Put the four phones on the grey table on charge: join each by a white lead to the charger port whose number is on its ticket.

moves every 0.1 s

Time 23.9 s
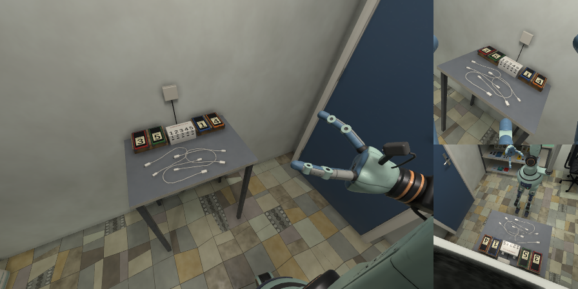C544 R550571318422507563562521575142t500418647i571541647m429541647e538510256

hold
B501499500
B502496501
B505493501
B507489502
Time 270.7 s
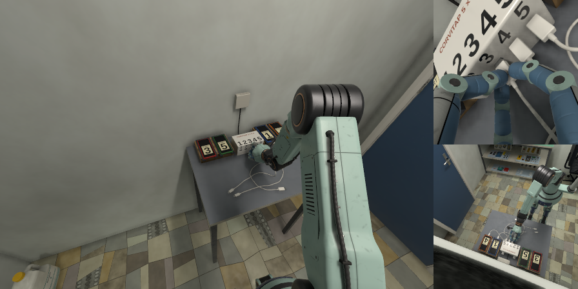C544 R548665408481559579533579449006t500494643i514504646m488502646e552549324

hold
hold
R499500503501500500500
hold
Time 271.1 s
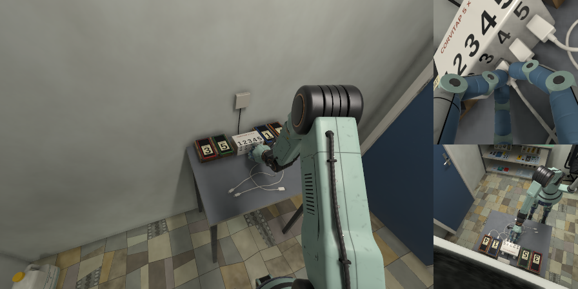C544 R549665408481558579532580449006t500494643i514504646m488502646e552549325

hold
R499500502i487496494m512497495
R500499502t500498501i490498496m509499497
R500499501t500492502i497502498m501503499
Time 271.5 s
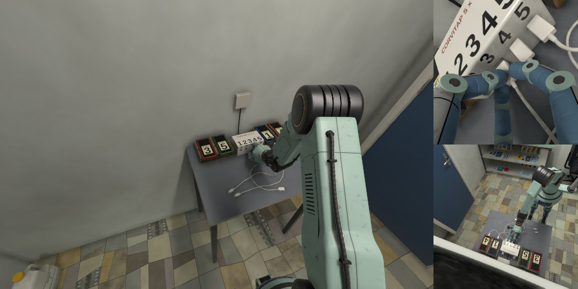C544 R549665407481558579533580450007t500493643i514504646m487502646e552549324

R500499500500500501500t500488503i501505500m496506500
R502501498497501504500i502505500m496506500
R504503495494502508500t500498501i499502500m501504500
R504503494493502509500t500504499i495498498m507499498
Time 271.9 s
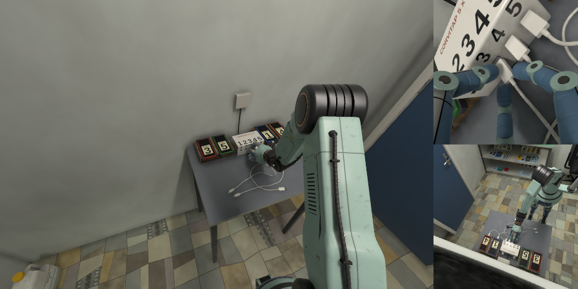C544 R549665406477560576525579445017t500484646i515508646m485508646e553549324

R503503495494501508500t500508497i490495496m511495496
R502502497494501504500t500508497i489495495m512494495
R500501500494500500500t500498501i502502501m498502501
R498499503494500498500t500499501i500501501m499501501
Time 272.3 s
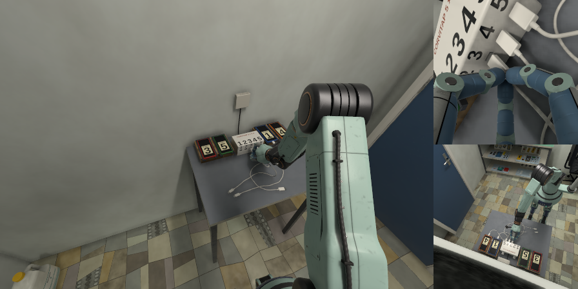C544 R550666405475566571521575438005t500489644i510505644m492505644e555548323

R498499504495500498500t500497503i502502503m496502503
R499499504497500498500t500500501i499500500m501499500
R499499504t500503499i496498498m504497498
R499499505t500504498i495496497m506496497
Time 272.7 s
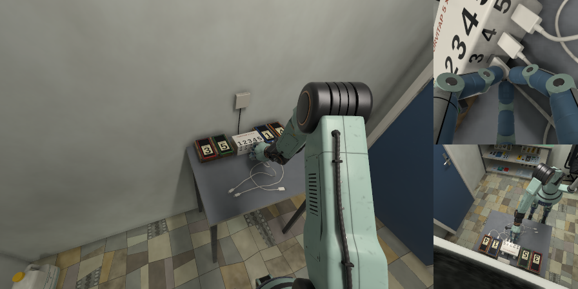C544 R549666406477569568523572435007t500489645i510507645m491506645e553547323

R498499505
R498498506
R498498507
R498499507
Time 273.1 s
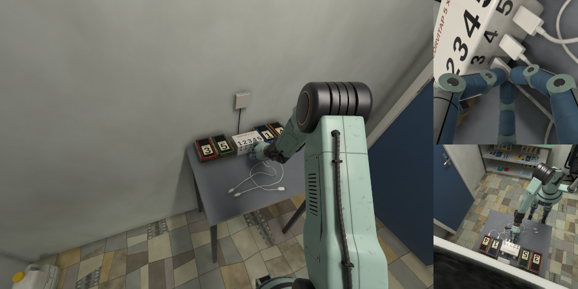C544 R549666407477570568523572434007t500491644i510508646m491508645e553547323

R497499507
R497498508
R497498508
R497498508
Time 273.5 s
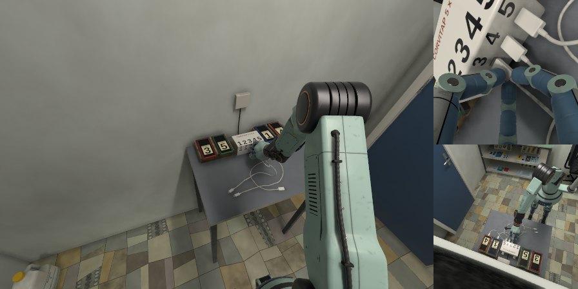C544 R549665408477570568523572434008t500491644i511510646m491509646e553547323

R496498508m505493497
R496499508
hold
hold
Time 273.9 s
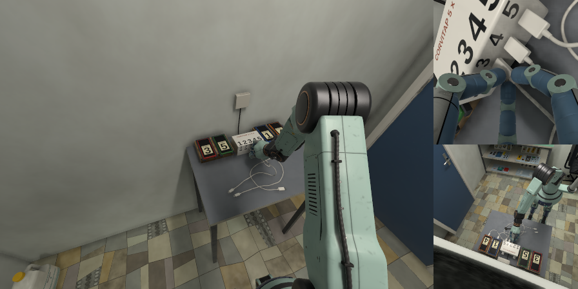C544 R549665408477570568523572434008t500491644i511509646m491509646e553547323

hold
R499501502
R501500499
R502500497t500498500i497496498m503496498
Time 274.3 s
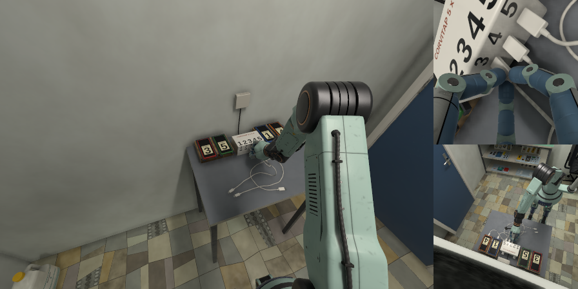C544 R549665407477569568523572434005t500491644i510506645m491506645e553547322

R502499495t500494502i502500500m498501500
R502497494t500492502i505503501m494503501
R502496494t500493502i506504502m493504502
R502495495
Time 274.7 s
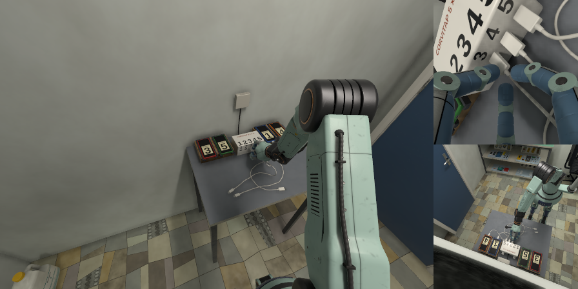C544 R550664405477569568523572435016t500483646i514508646m486508646e554545321

R501494497
R501496499
R500499500
hold
hold
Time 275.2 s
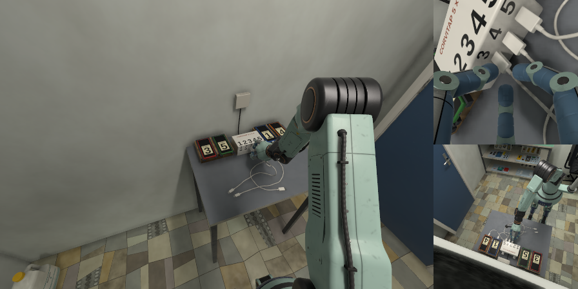C544 R550662404477569569523572435018t500482647i515509646m485509646e554544320

R501495498
R502489496
R503481490
R505475485
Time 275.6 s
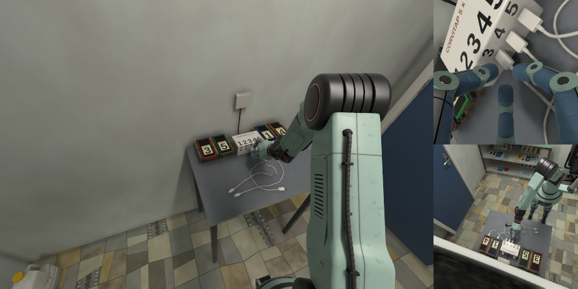C544 R551658402477569569523572435018t500482647i515509646m485509647e554540317

R507473481
R508476479
R507483483
R504492489
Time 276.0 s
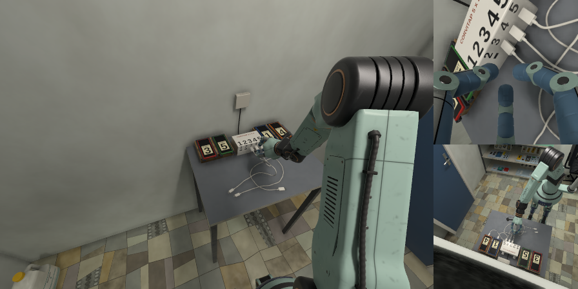C544 R554648394477569569523573435018t500482647i515509646m485509647e554531308

R502497495
hold
hold
hold
B500502500
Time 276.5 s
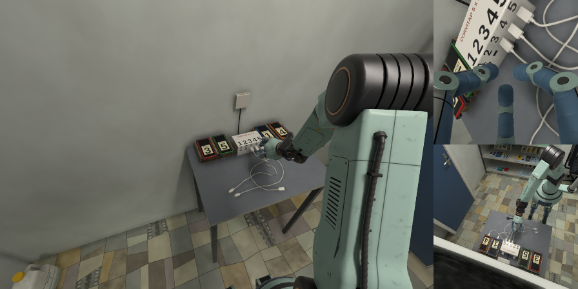C544 R554647392477569568523572435018t500482647i515509646m485509647e554530306

B500506500
B500511500
B500516500
B500520500
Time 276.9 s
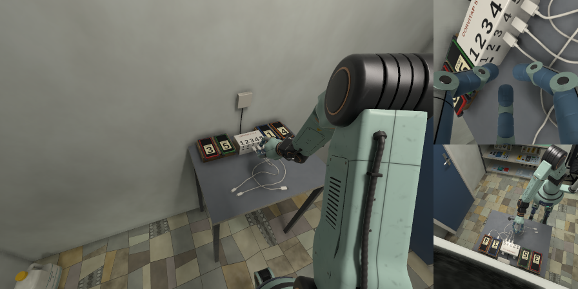C544 R554647392476569568523572435018t500482647i515509646m485509647e554530306

B499523501
B499527501
B500530500
B500532500
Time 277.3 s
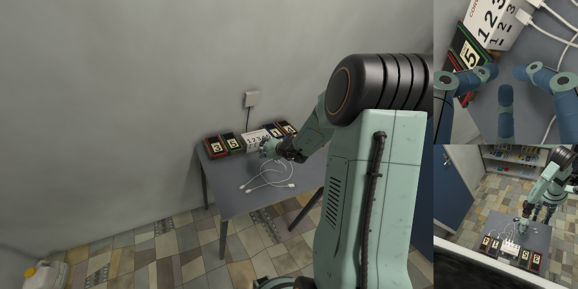C544 R554647392476569568523572435018t500482647i515509646m485509647e554530307

B499534501
B499536501
B500537500
B500538500
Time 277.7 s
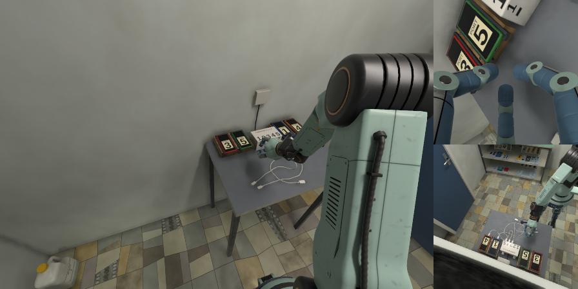C544 R554647392477569568523572435018t500482647i515509646m485509647e554530307

B499538501
B499537501
B500536501
B500534500
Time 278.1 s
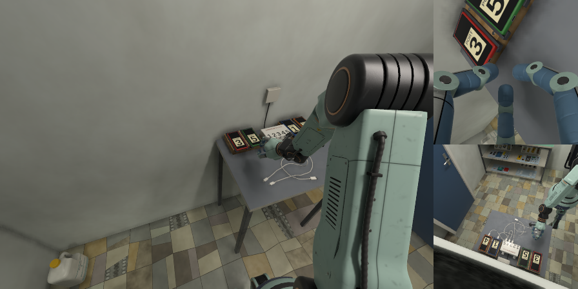C544 R554647392477569569523572435018t500482647i515509646m485509647e554530307

B499532500
B499529500
B500526501
B500523501
